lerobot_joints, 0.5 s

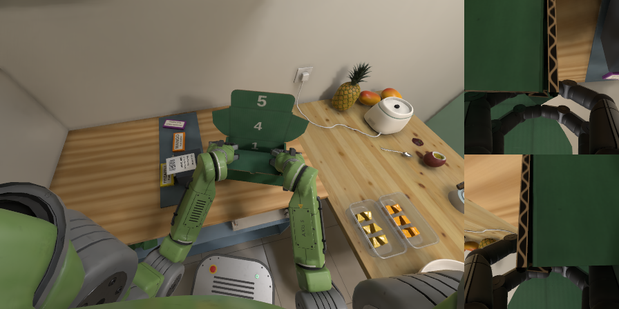R joints -14 -28 38 110 144 87 77, 529 -133 119, 74 0 -67, 0 100 0, 4, tips 19 -11 132, 18 9 129, -18 10 132, -18 2 121. L joints -21 -18 26 116 136 93 80, 531 99 124, 75 0 -67, 0 100 0, 6, tips 19 8 131, 18 -14 129, -18 -5 131, -18 6 131. Torso joints 686. Base. Head 8 56. Camera 103 10 721, 56 8 -83, 14 -99 0
{"right_j1.pos": -13.7, "right_j2.pos": -28.0, "right_j3.pos": 38.4, "right_j4.pos": 109.9, "right_j5.pos": 144.2, "right_j6.pos": 87.1, "right_j7.pos": 76.7, "right_grip.pos": 3, "right_thumb_x.pos": 18.8, "right_thumb_y.pos": -11.2, "right_thumb_z.pos": 131.6, "right_index_x.pos": 18.4, "right_index_y.pos": 9.2, "right_index_z.pos": 129.5, "right_middle_x.pos": -18.4, "right_middle_y.pos": 10.3, "right_middle_z.pos": 132.2, "right_ring_x.pos": -18.4, "right_ring_y.pos": 2.2, "right_ring_z.pos": 121.3, "left_j1.pos": -20.7, "left_j2.pos": -18.2, "left_j3.pos": 26.4, "left_j4.pos": 115.7, "left_j5.pos": 136.3, "left_j6.pos": 93.2, "left_j7.pos": 79.7, "left_grip.pos": 5, "left_thumb_x.pos": 18.6, "left_thumb_y.pos": 8.2, "left_thumb_z.pos": 130.7, "left_index_x.pos": 18.4, "left_index_y.pos": -13.6, "left_index_z.pos": 129.1, "left_middle_x.pos": -18.4, "left_middle_y.pos": -5.5, "left_middle_z.pos": 131.0, "left_ring_x.pos": -18.4, "left_ring_y.pos": 5.9, "left_ring_z.pos": 130.7, "t1.pos": 686.4, "forward.pos": 0.0, "left.pos": 0.0, "turn_left.pos": 0.0, "pan.pos": 8.0, "tilt.pos": 55.8}

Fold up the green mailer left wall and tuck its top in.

{"right_j1.pos": -13.6, "right_j2.pos": -28.0, "right_j3.pos": 38.8, "right_j4.pos": 110.0, "right_j5.pos": 144.1, "right_j6.pos": 87.7, "right_j7.pos": 76.4, "right_grip.pos": 0, "right_thumb_x.pos": 18.8, "right_thumb_y.pos": -2.4, "right_thumb_z.pos": 126.7, "right_index_x.pos": 18.4, "right_index_y.pos": -2.4, "right_index_z.pos": 122.6, "right_middle_x.pos": -18.4, "right_middle_y.pos": -0.7, "right_middle_z.pos": 123.9, "right_ring_x.pos": -18.4, "right_ring_y.pos": 0.2, "right_ring_z.pos": 125.9, "left_j1.pos": -20.7, "left_j2.pos": -18.1, "left_j3.pos": 26.8, "left_j4.pos": 115.7, "left_j5.pos": 136.1, "left_j6.pos": 93.9, "left_j7.pos": 79.3, "left_grip.pos": 0, "left_thumb_x.pos": 18.6, "left_thumb_y.pos": 5.9, "left_thumb_z.pos": 129.2, "left_index_x.pos": 19.4, "left_index_y.pos": -9.4, "left_index_z.pos": 126.8, "left_middle_x.pos": -18.4, "left_middle_y.pos": 0.6, "left_middle_z.pos": 127.0, "left_ring_x.pos": -18.4, "left_ring_y.pos": -0.1, "left_ring_z.pos": 127.7, "t1.pos": 659.2, "forward.pos": 0.0, "left.pos": 0.0, "turn_left.pos": 0.0, "pan.pos": 7.9, "tilt.pos": 55.8}
